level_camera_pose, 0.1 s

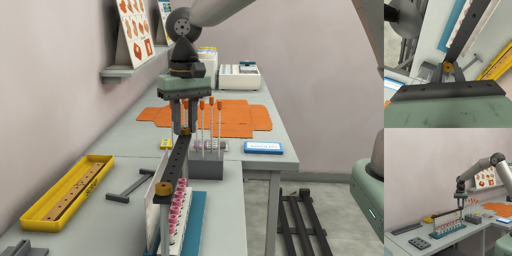R -17 266 852, 0 100 0, -91 0 -43, 26. Camera 442, 0 30 95, 100 0 0
R496567463500600500409500457026

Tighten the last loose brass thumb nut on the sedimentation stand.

R496566463500600500400500502022
